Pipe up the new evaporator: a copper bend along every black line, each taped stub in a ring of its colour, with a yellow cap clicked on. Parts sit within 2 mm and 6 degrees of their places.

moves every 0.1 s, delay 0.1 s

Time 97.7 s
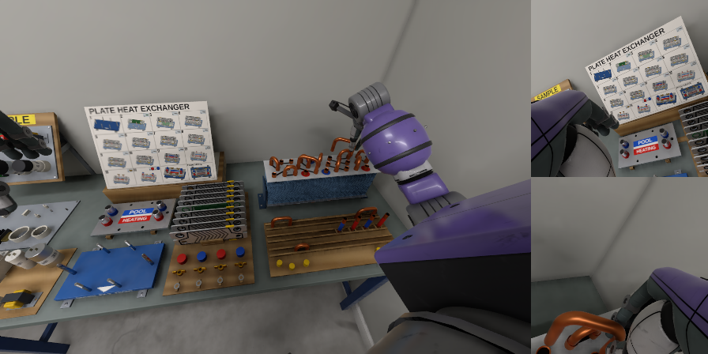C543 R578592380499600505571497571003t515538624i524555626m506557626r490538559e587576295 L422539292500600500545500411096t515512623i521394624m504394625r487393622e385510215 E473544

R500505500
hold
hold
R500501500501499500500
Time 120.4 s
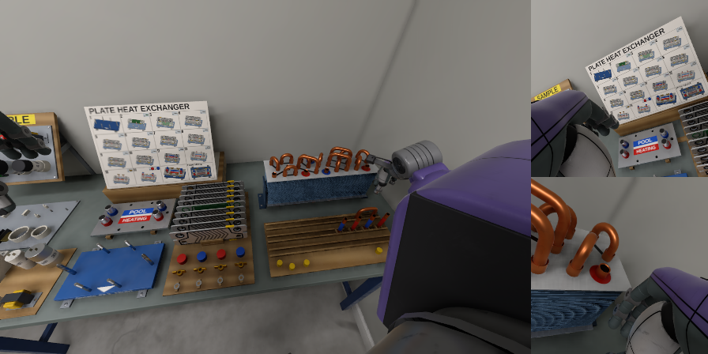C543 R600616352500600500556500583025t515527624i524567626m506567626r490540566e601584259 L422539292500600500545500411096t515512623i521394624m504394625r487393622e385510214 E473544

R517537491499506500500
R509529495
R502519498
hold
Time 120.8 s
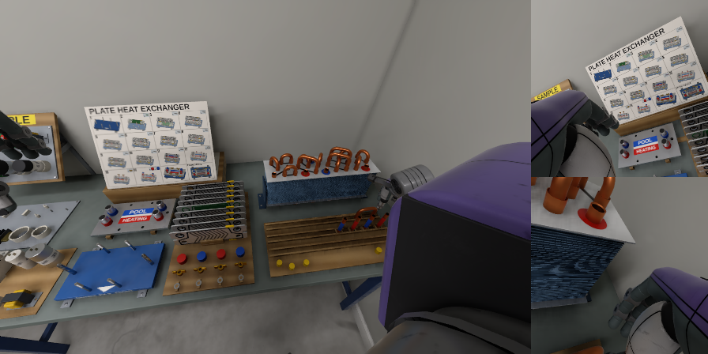C543 R605629349500600499561501579025t515527624i524567626m506567626r490540566e598587255 L422539292500600500545500411096t515512623i521394624m504394625r487393622e385510214 E473544

hold
R500499501
hold
hold
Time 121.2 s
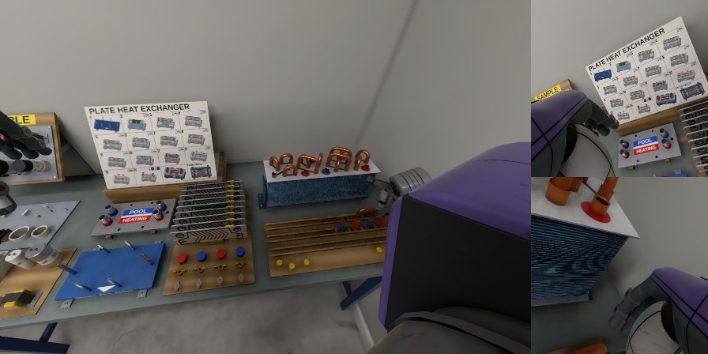C543 R605629349500600499561501579025t515527624i524567626m506567626r490540566e598587255 L422539292500600500545500411096t515512623i521394624m504394625r487393622e385510215 E473544

hold
hold
hold
R500518500501501501500t500505500i499494499m500494499
R500534500
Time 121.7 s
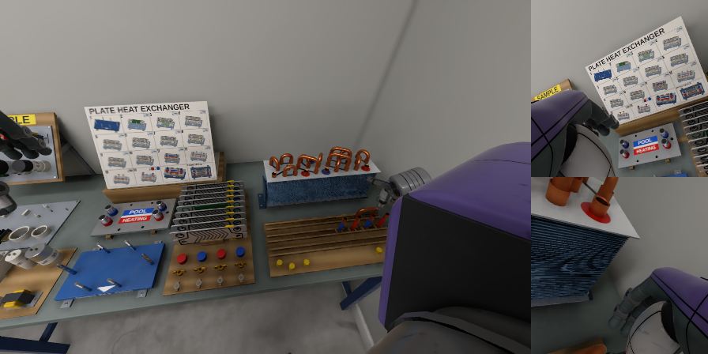C543 R605630350500600500561500579025t515527624i524567626m506567626r490540566e597588255 L422539292500600500545500411096t515512623i521394624m504394625r487393622e385510215 E473544

R500529499501501500500i500494500m500494500
R500514500t500504500i500496500m500496500
Rt500504500i500496500m500495500
R500501500t500504500i500495500m500495500
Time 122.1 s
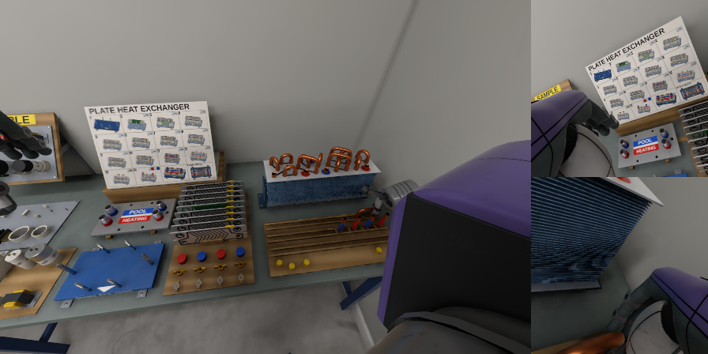C543 R605640350500600501562500579011t515533624i524559625m506559625r490540566e595590254 L422539292500600500545500411096t515512623i521394624m504394625r487393622e385510214 E473544

Rt500504500i500496500m500495500
Rt500499500i500495500m501500500
Rt500502499i500499499m500499499
Rt500507498i499498499m500497498r500500499
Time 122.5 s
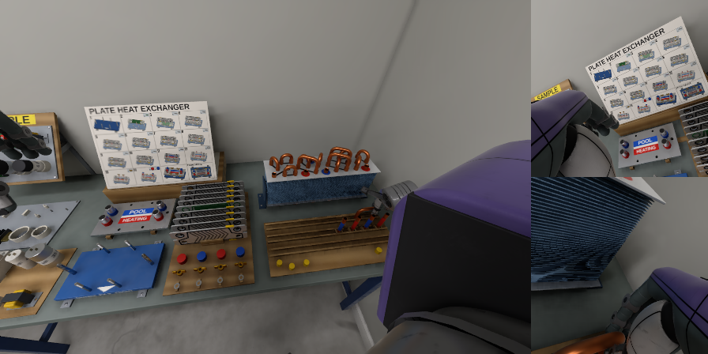C543 R605640350500600501562500579007t515534625i524555626m506556626r490540566e595590254 L422539292500600500545500411096t515512623i521394624m504394625r487393622e385510215 E473544

Rt501512496i499497498m500494497r500500497
Rt501511497m500495498
Rt501509497i499496498r500499497
Rr500499498
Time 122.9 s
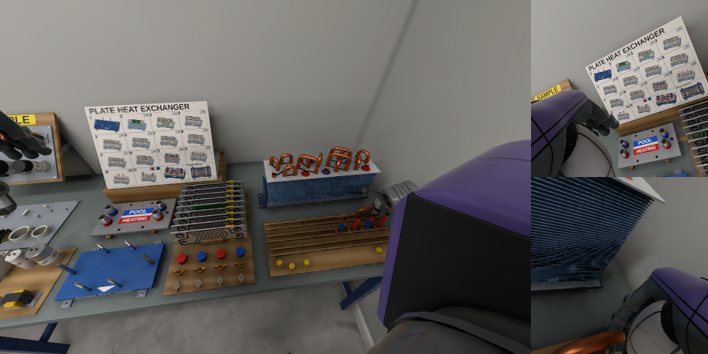C543 R605640350500600501562500579004t515537624i524556625m507556625r490540563e595590254 L422539292500600500545500411096t515512623i521394624m504394625r487393622e385510214 E473544

Rr500499498
Rr500499498
Ri499496499r500499498
Rr500499498
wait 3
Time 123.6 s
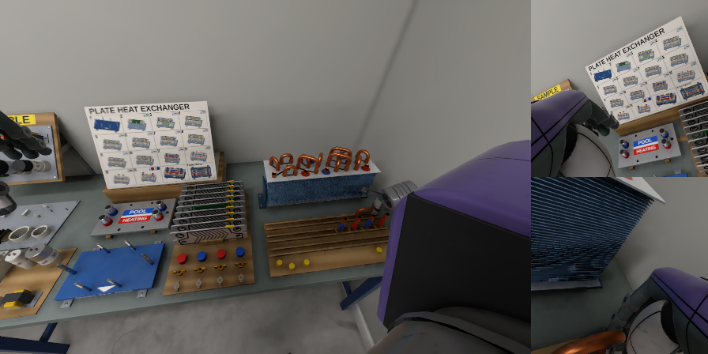C543 R605640350500600501562500579004t516537624i524556625m506556625r490538559e595590254 L422539292500600500545500411096t515512623i521394624m504394625r487393622e385510214 E473544

hold
R498488500
R494475501500499500500
R485466503500497500500
R476461504500495500500
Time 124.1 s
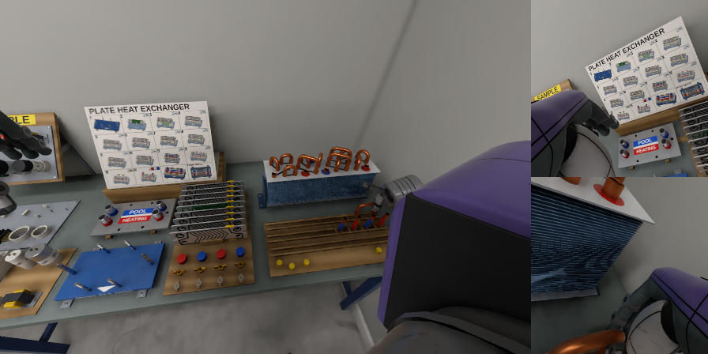C543 R601631350500600501560499580004t516537624i524556625m506556625r490538559e596589255 L422539292500600500545500411096t515512623i521394624m504394625r487393622e385510215 E473544

R470459504500494501500e507492511
R467461504500494501500e506492514
R465461505501493500500e504493518
R466463505501493500500
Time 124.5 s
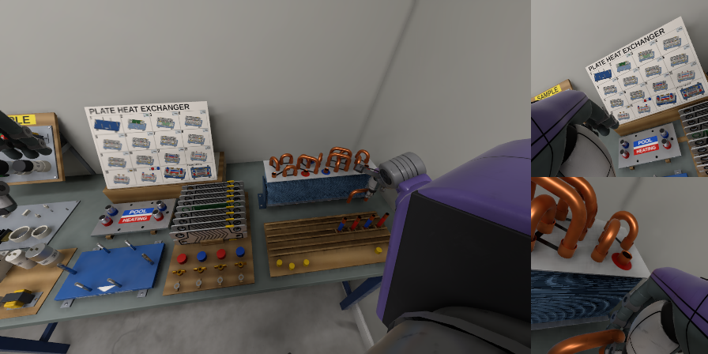C543 R588614352499600502552498585004t516537624i524556625m506556625r490538559e598586261 L422539292500600500545500411096t515512623i521394624m504394625r487393622e385510215 E473544

R466462505500493501500
R465461505500492501500
R465461505500492501500
R464462505500492501500
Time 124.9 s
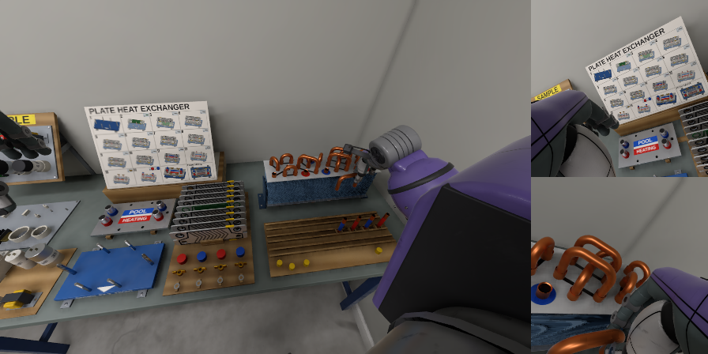C543 R572597354499600503542498591004t516537624i524556625m506556625r490538559e598582272 L422539292500600500545500411096t515512623i521394624m504394625r487393622e385510215 E473544

R463466506500492501500
R461469509501492501500
R458474513501492501500
R456482516500493501500
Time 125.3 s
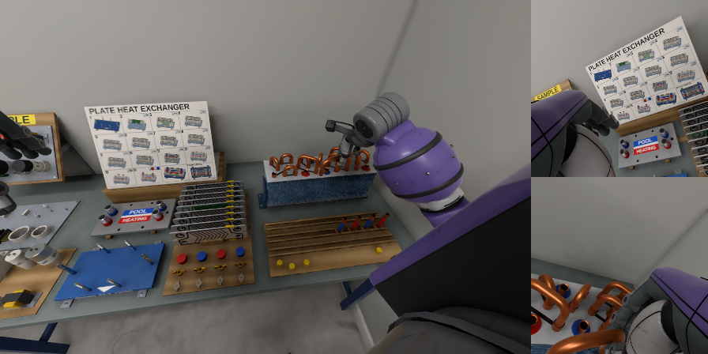C543 R555584358498600503532497595004t516537624i524556625m506556625r490538559e594577288 L422539292500600500545500411096t515512623i521394624m504394625r487393622e385510215 E473544

R454489519500493501500
R453495521501493501500
R452500522501493501500
R455505521501493501500
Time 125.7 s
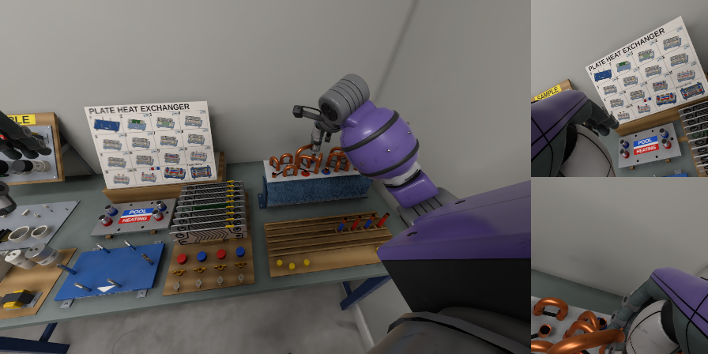C543 R535581367497600503522498598004t516537624i524556625m506556625r490538559e580575301 L422539292500600500545500411096t515512623i521394624m504394625r487393622e385510214 E473544

R462516518501494501500
R471526514501495501500
R484527507501497501500
R495522502
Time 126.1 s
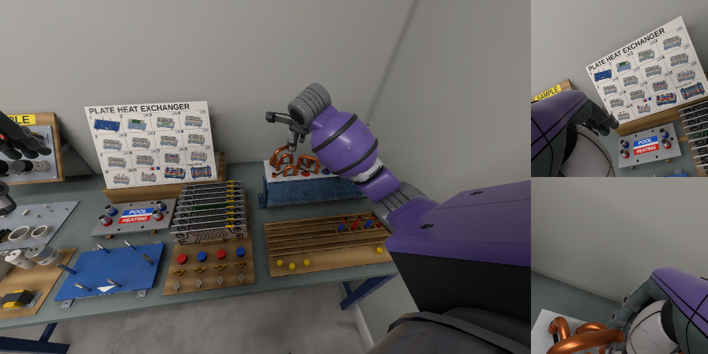C544 R523590372496600503515497599004t516537624i524556625m506556625r490538559e572578303 L422539292500600500545500411096t515512623i521394624m504394625r487393622e385510214 E473544

R500512500
hold
R500500500500499501500
R500500500
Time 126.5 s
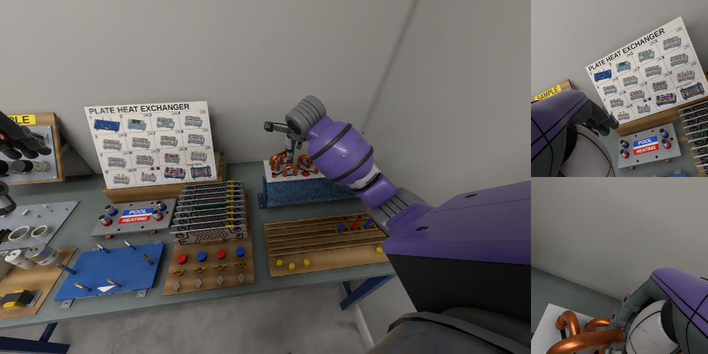C543 R522593373495600504514497599004t516537624i524556625m506556625r490538559e572579302 L422539292500600500545500411096t515512623i521394624m504394625r487393622e385510214 E473544

R501500500500500500500
R501500500500500500500
R501502500500496500500
R501505500500493500500
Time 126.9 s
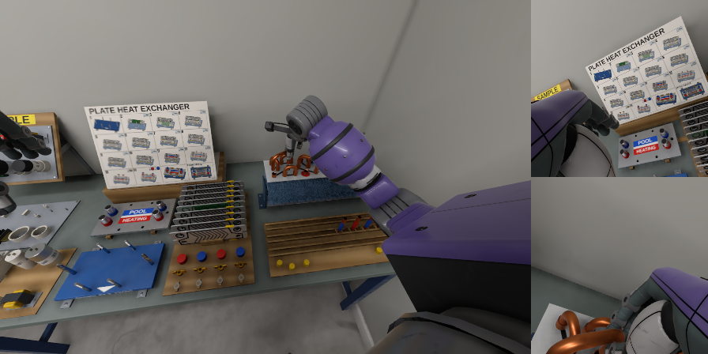C543 R523593373495600504512497599004t516537624i524556625m506556625r490538559e573579301 L422539292500600500545500411096t515512623i521394624m504394625r487393622e385510214 E473544

R501505500500493500500
R501503500500496500500
R500503500
R500504500
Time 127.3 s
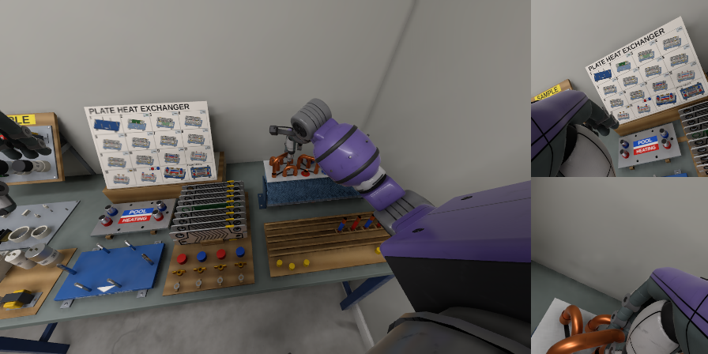C543 R523595373495600503505497600004t516537624i524556625m506556625r490538559e575579300 L422539292500600500545500411096t515512623i521394624m504394625r487393622e385510214 E473544

R500504500
R500505500
R500505500
R500505500
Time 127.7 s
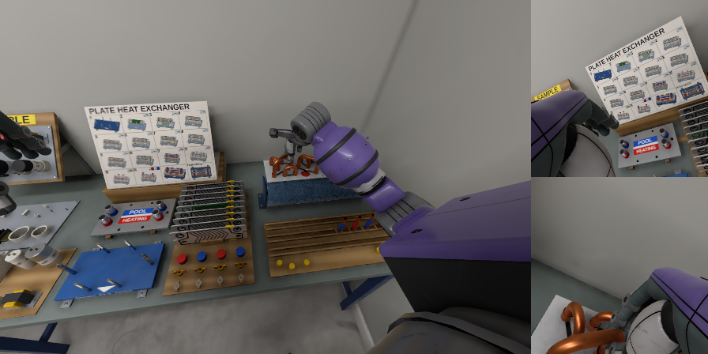C543 R523597373495600503505497600004t516537624i524556625m506556625r490538559e575580300 L422539292500600500545500411096t515512623i521394624m504394625r487393622e385510214 E473544

R500504500
R500503500
R500502500
hold
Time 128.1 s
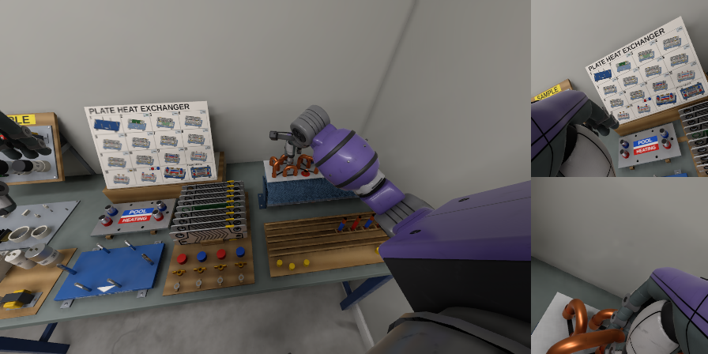C543 R523599373495600503505497600004t516537624i524556625m506556625r490538559e575581299 L422539292500600500545500411096t515512623i521394624m504394625r487393622e385510214 E473544

hold
R500500500
hold
Rt500505498i499497499m500497499
Rt500501500i500499500m500499500
Rt500499500i500501500m500501500
Rt500499500i500502500m500502500
Rt500498500i500503500m500503500
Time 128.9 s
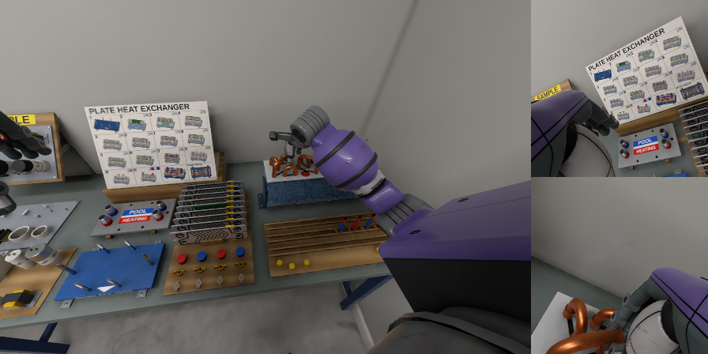C543 R523599373495600503505497600007t516535624i524557625m506557625r490538559e575581299 L422539292500600500545500411096t515512623i521394624m504394625r487393622e385510214 E473544

Rt500498500i500503500m500503500
Rt500493500i500508500m500508500r500501502
Rt499494500r500501504
Rr500501504
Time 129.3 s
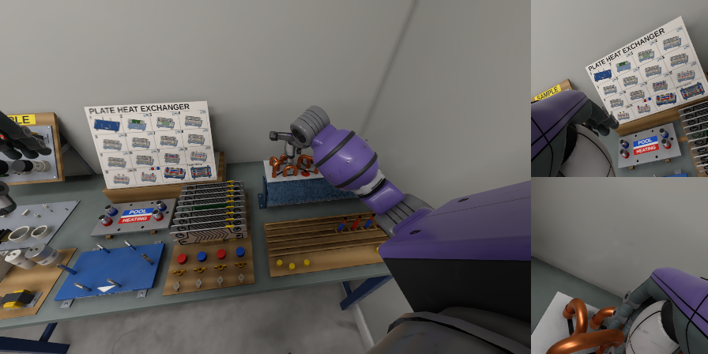C543 R523599373495600503505497600019t516529624i524564625m506563625r490538561e575581299 L422539292500600500545500411096t515512623i521394624m504394625r487393622e385510215 E473544

Rm500504500r500501504
Rm500504500r500501503
Rt499498501m500504501
R501497499m500504502r500501502
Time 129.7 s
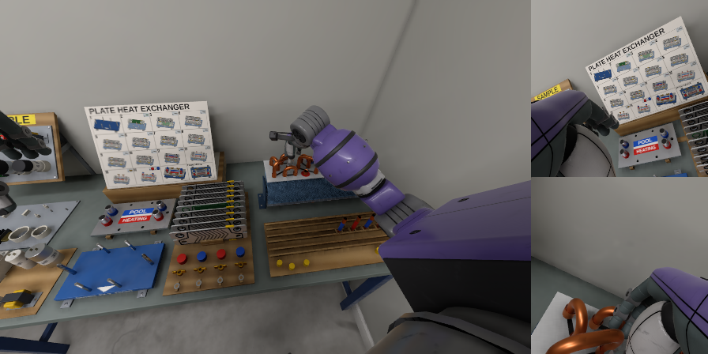C543 R523599373495600503505497600022t516529624i524566625m506565624r490539565e575581299 L422539292500600500545500411096t515512623i521394624m504394625r487393622e385510215 E473544

R504487496t499497501m500504502
R510480488499499500500m500501500
R519484474499497499500m500499499e526492490
R529492464499497499500t500500499
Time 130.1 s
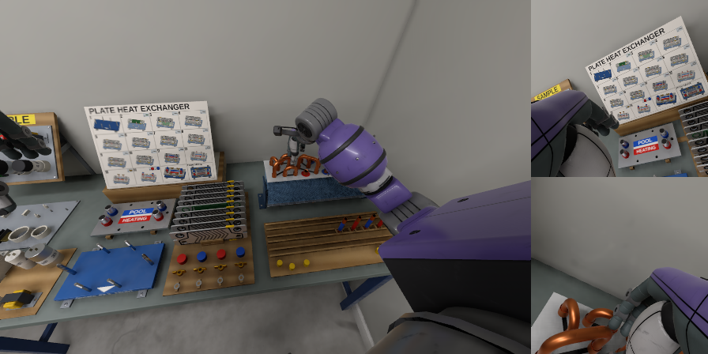C544 R527592367495600503503497600026t515526625i524566625m506568625r490540566e581578297 L422539292500600500545500411096t515512623i521394624m504394625r487393622e385510214 E473544

R534501461499497499500m500499500
R535510462499496499500t500501500
R536517466499495498500
R537522469499496498500
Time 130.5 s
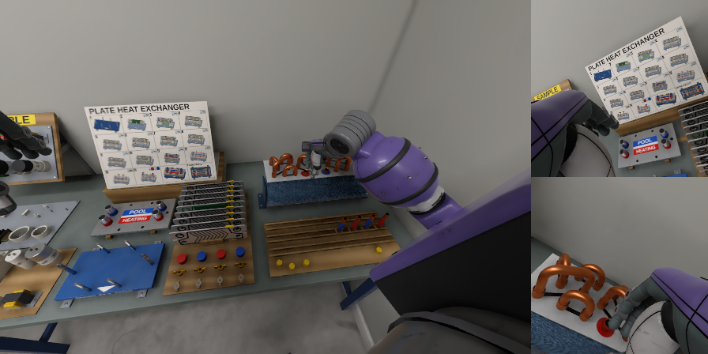C543 R542596351497600502497498600025t515527625i524566625m506567625r490540566e599577281 L422539292500600500545500411096t515512623i521394624m504394625r487393622e385510214 E473544

R536525473499496499500
R536528475499496499500
R536530475499496498500
R534531476499496498500
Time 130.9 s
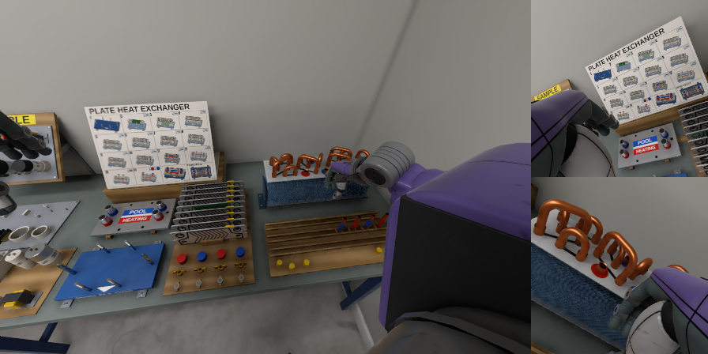C543 R558607340498600501491499600024t515527625i524566625m506567625r490540566e607578257 L422539292500600500545500411096t515512623i521394624m504394625r487393622e385510214 E473544

R531533479499497498500
R524531485500498499500
R514527491500499499500
R505520497
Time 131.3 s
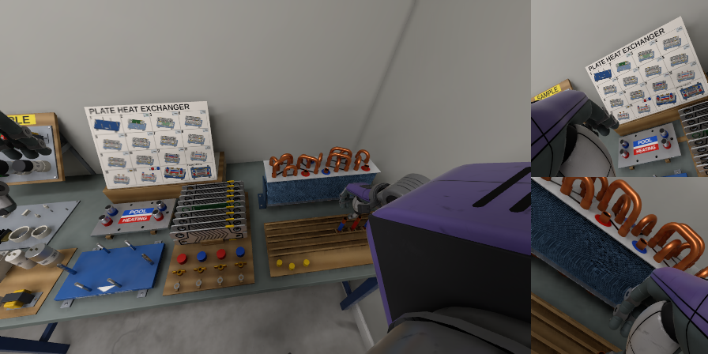C543 R568620333500600500488500599024t515527625i524566625m506567625r490540566e607578242 L422539292500600500545500411096t515512623i521394624m504394625r487393622e385510215 E473544

hold
R499503500
hold
hold
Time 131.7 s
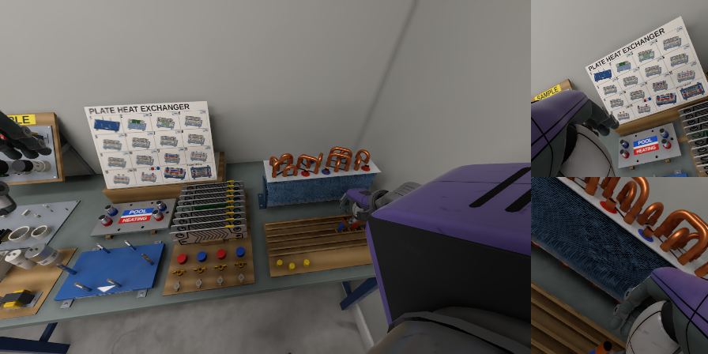C543 R568623332500600500488500599024t515527625i524566625m506567625r490540566e606579242 L422539292500600500545500411096t515512623i521394624m504394625r487393622e385510214 E473544

R500512500t500506500i500496500m500495500
R499524500500500501500i500495500
R499521499t500506500i500495500m500495500
R500511500t500506500i500495500m500495500
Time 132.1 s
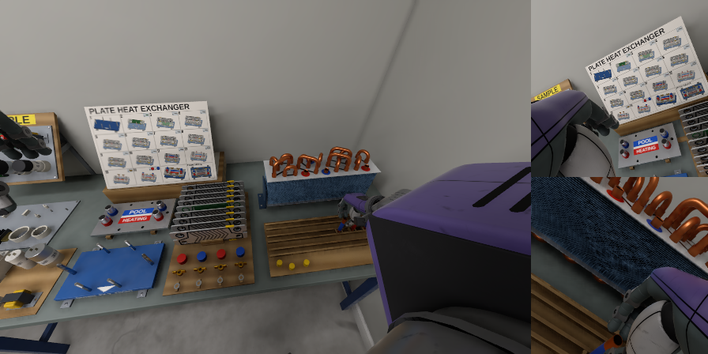C543 R568630332500600500488500599014t515533625i524562625m506562625r490540566e604581240 L422539292500600500545500411096t515512623i521394624m504394625r487393622e385510214 E473544

R500505500t500506500i500495500m500495500
Rt500506500i500495500m500495500
Rt500502500i500494500m500494500
Rt500505498i499498499m500498499
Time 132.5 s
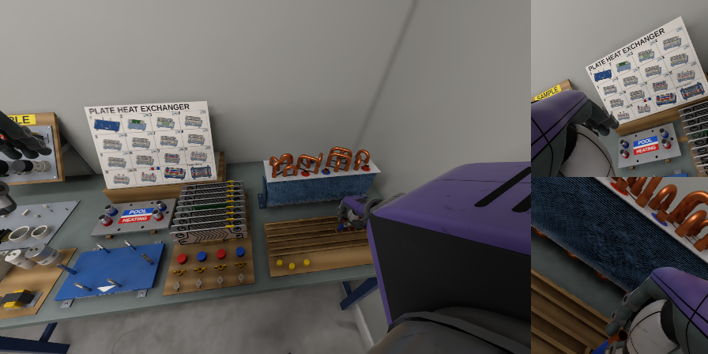C543 R568631332500600500488499599006t515536626i524557626m506557626r490540566e604581240 L422539292500600500545500411096t515512623i521394624m504394625r487393622e385510215 E473544

Rt501511496i499497498m500497497r500500498
Rt502517494i498496498m500495497r500500497
R500498500i499494497m499493496r500500497
R500487500i498493498r500500497
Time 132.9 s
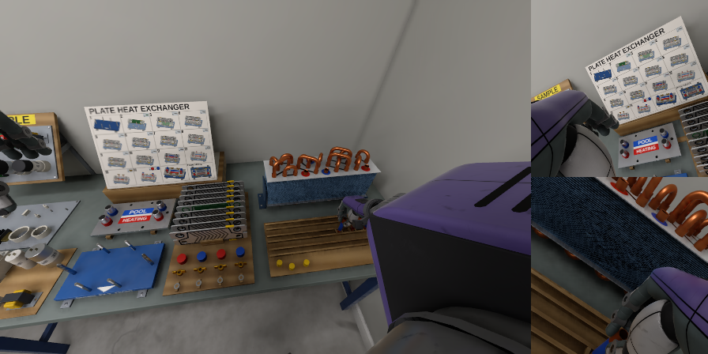C543 R568631332499600500488500599004t515539624i524557625m506558625r490540564e604581240 L422539292500600500545500411096t515512623i521394624m504394625r487393622e385510214 E473544

R500474501t501514495i499492497r500500497
R499461503m500493497r500500497
R498452506r500500497
R495452514t501512496i498494498m500494498r500501497
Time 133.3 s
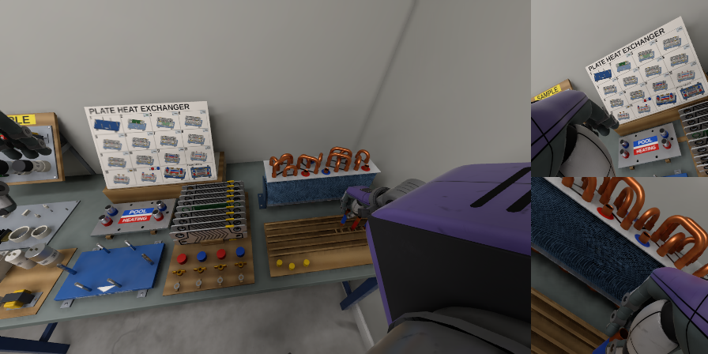C543 R568615334500600501488499599002t515539624i525556625m506557625r490540560e608577244 L422539292500600500545500411096t515512623i521394624m504394625r487393622e385510215 E473544

R493454522t501513495i498494498m500493497r500501497
R490459531
R488464537r500501498
R486468541
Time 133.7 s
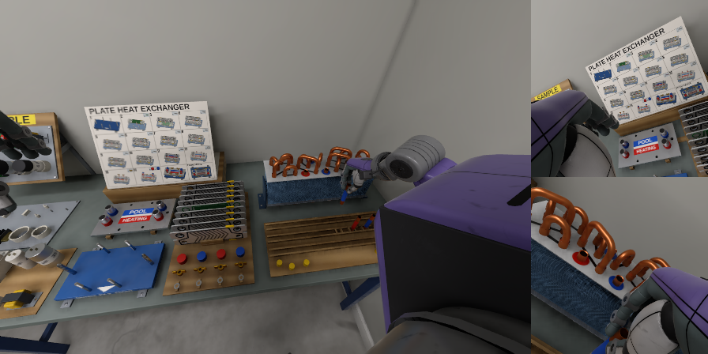C543 R564597346500600500488500599002t516540624i524557625m506557625r490542557e611570264 L422539292500600500545500411096t515512623i521394624m504394625r487393622e385510215 E473544

R486472541
R486474540500500500500
R487476539e499456541
R491487528
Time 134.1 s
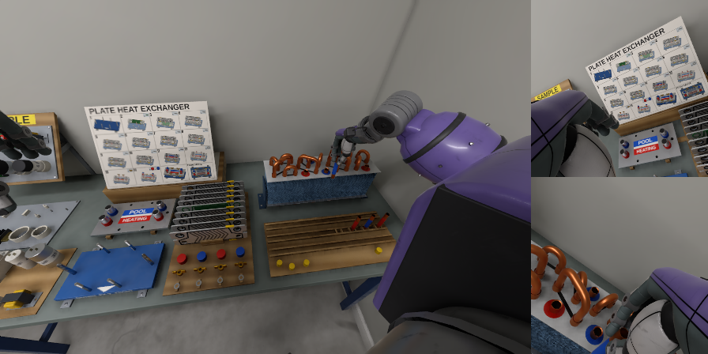C543 R558586363500600499488501599002t516540624i524557625m506557625r490542556e610553285 L422539292500600500545500411096t515512623i521394624m504394625r487393622e385510214 E473544

R494496518
R496500509
hold
hold
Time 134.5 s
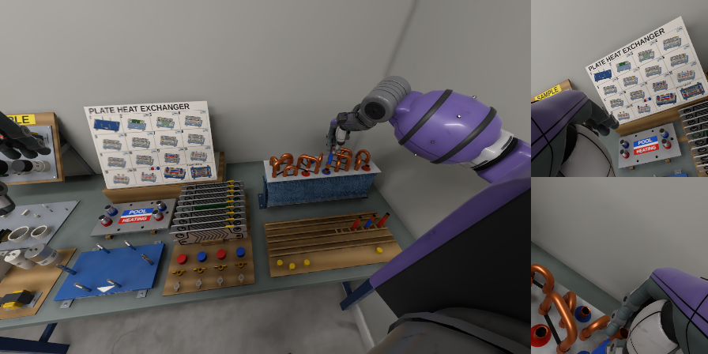C543 R556584368500600500488500599002t516540624i524557625m506557625r490542556e609549289 L422539292500600500545500411096t515512623i521394624m504394625r487393622e385510214 E473544

hold
R500501500501500500500t500512496i498492497r500501500
R500503499503500500500
R500505497506500501500e503506491
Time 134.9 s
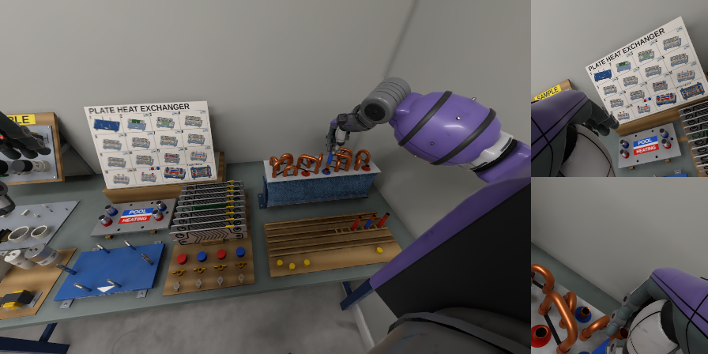C543 R556585368500600502488498599003t515539624i524557625m506557625r490543556e610550288 L422539292500600500545500411096t515512623i521394624m504394625r487393622e385510214 E473544

R500505497
R500505499502500500500
R500505500
R500505500
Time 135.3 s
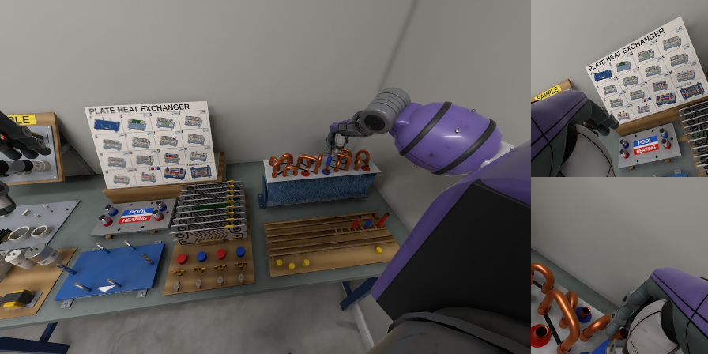C543 R556587368499600506488494599003t515539624i524557625m506557625r490543556e610552286 L422539292500600500545500411096t515512623i521394624m504394625r487393622e385510214 E473544

R500505500
R500505500
R500503500
R500503500
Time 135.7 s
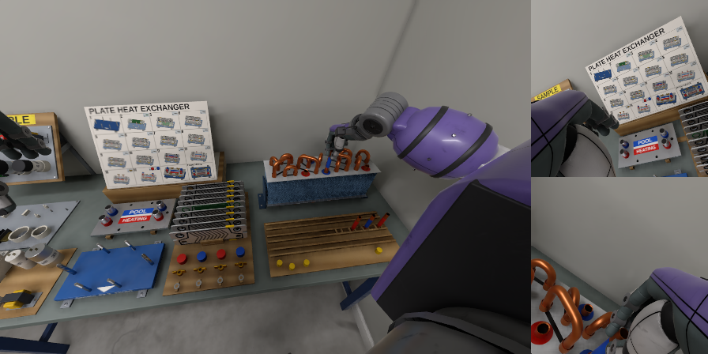C543 R556589368499600506488494599003t515539624i524557625m506557625r490543556e610553285 L422539292500600500545500411096t515512623i521394624m504394625r487393622e385510214 E473544

hold
hold
Rt499511496i498494497m500494497
Rt500504499i499497499m500497499
Rt500499500i500501500m500501500
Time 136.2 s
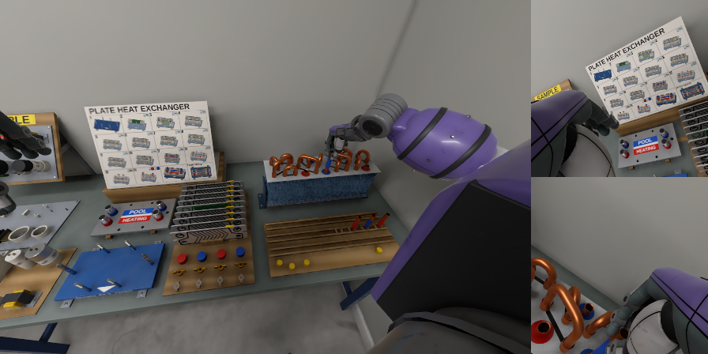C543 R556590368499600506488494599004t515539624i524557625m506557625r490543556e610553285 L422539292500600500545500411096t515512623i521394624m504394625r487393622e385510214 E473544

Rt500499500i500501500
Rt500498500i500502500m500502500
Rt500498500i500502500m500503500
Rt500495500i500504500m500505500
Rt500491500i500508500m500508500r500498505
Ri500506500m500505500r500499505
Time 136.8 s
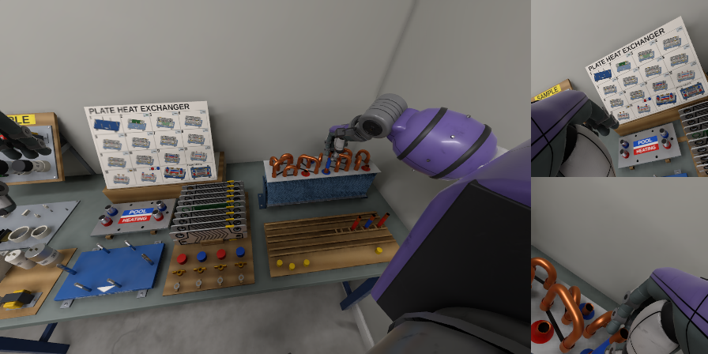C543 R556590368499600506488494599013t515534624i524562625m506562625r490543556e610553285 L422539292500600500545500411096t515512623i521394624m504394625r487393622e385510214 E473544

Rr500499505
Rr500499505
Rr500499505
hold
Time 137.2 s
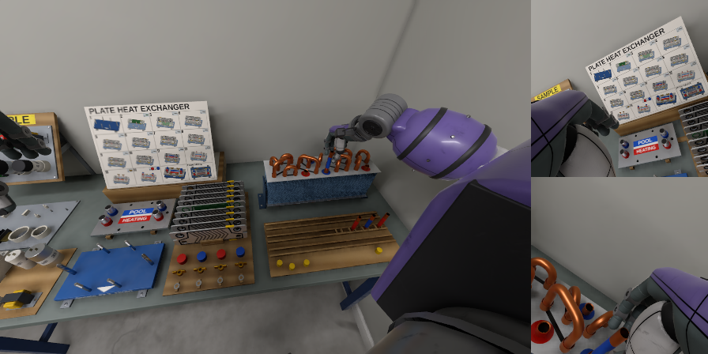C543 R556590368499600506488494599024t515528624i524566625m506566625r490541563e610553285 L422539292500600500545500411096t515512623i521394624m504394625r487393622e385510214 E473544

hold
R500499500
R501489499
R503478496
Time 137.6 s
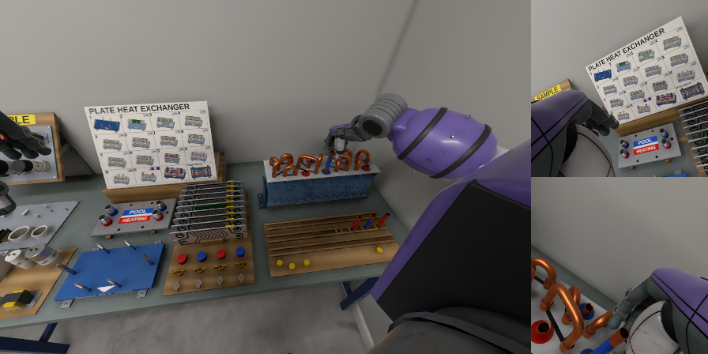C543 R556588368499600506488494599024t515527624i524566625m506566625r490541566e610552285 L422539292500600500545500411096t515512623i521394624m504394625r487393622e385510214 E473544

R516483488499500500500e503512487
R533496479e502533470
R543511473498500500500
R545520473
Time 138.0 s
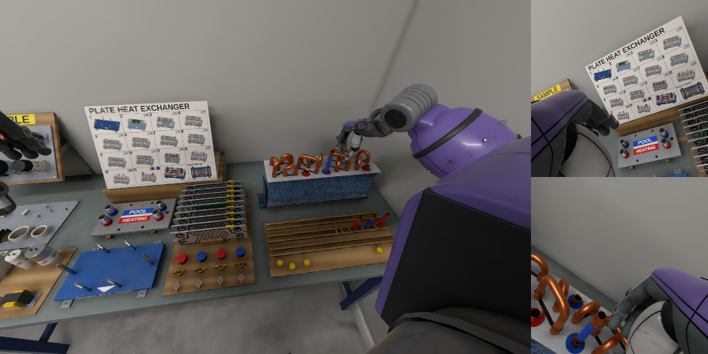C543 R568585360499600505488495599024t515527624i524566625m506566625r490541566e611563274 L422539292500600500545500411096t515512623i521394624m504394625r487393622e385510214 E473544

R544526473498500499500
R543527474
R542527474498500499500
R542527475
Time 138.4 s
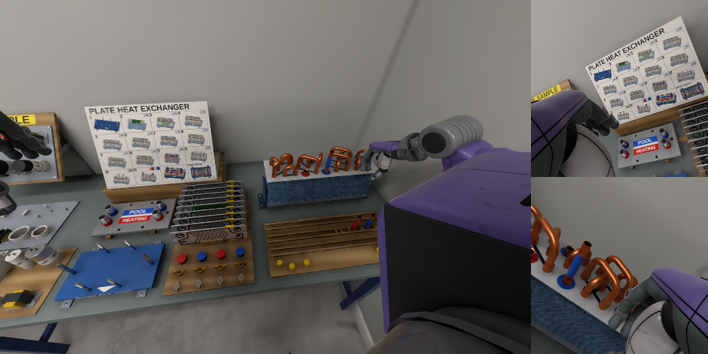C543 R586596349499600503487497599024t515527624i524566625m506566625r490541566e610573256 L422539292500600500545500411096t515512623i521394624m504394625r487393622e385510214 E473544

R541530475498501499500
R537532477498501499500
R530538481
R521542487499500500500
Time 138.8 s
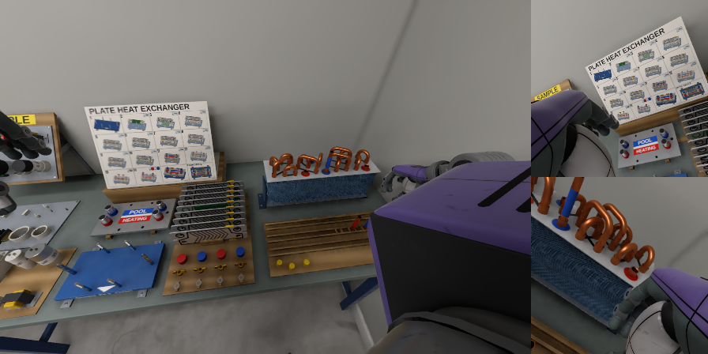C543 R602610339500600501488499599024t515527624i524566625m506566625r490541566e607577242 L422539292500600500545500411096t515512623i521394624m504394625r487393622e385510215 E473544

R512538493
R504529498
R500516500
R499505500500500499500
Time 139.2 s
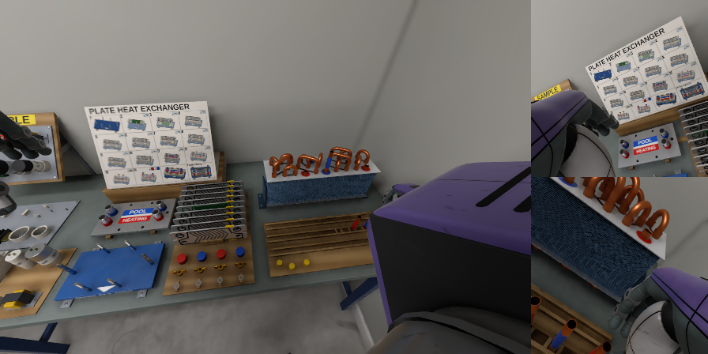C543 R605623337500600500488500599024t515527624i524566625m506566625r490541566e605580240 L422539292500600500545500411096t515512623i521394624m504394625r487393622e385510214 E473544

hold
hold
R501513501t500502500i499499500m501499500
R501524501t500505500i499495500m501495500
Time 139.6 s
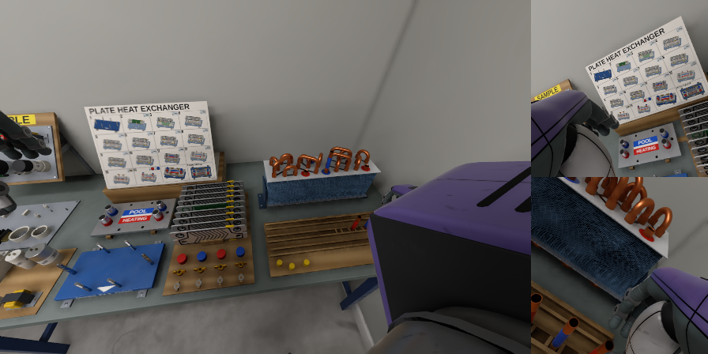C543 R606625337500600500488500599023t515528624i524566625m506566625r490541566e604581240 L422539292500600500545500411096t515512623i521394624m504394625r487393622e385510215 E473544

R500520501t500505500m500495500
R500512500t500505500i500495500m500495500
R500504500500500500500t500505500i500495500m500495500
Rt500505500i500495500m500495500
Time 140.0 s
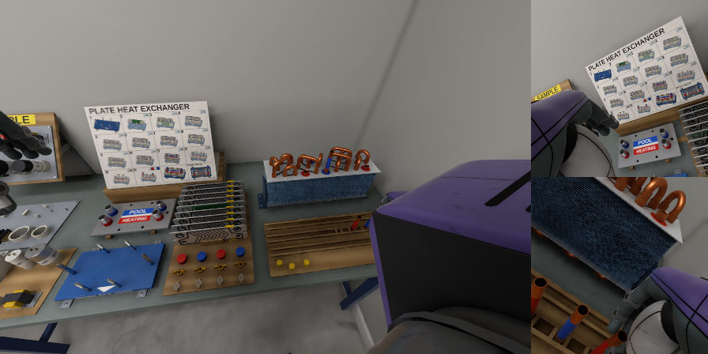C543 R606631337500600500488500599011t515534625i523560625m506560625r490541566e603582240 L422539292500600500545500411096t515512623i521394624m504394625r487393622e385510215 E473544

Rt500505500i500495500m500495500
Rt499500500i500495500m500495500
Rt500504498i500498499m500498499
Rt501510496i499497498m499497497r500500498
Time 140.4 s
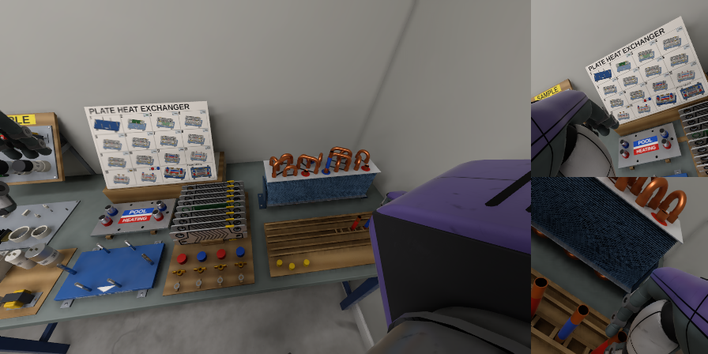C543 R606631337500600500488500599006t515534625i524556626m507556626r490541566e603582240 L422539292500600500545500411096t515512623i521394624m504394625r487393622e385510214 E473544

R500499500t501515495i499497498m499496497r500500497
R500488500i499495498
R500474501t501511496r500500497
R499461503i499494498m500495498r500500497
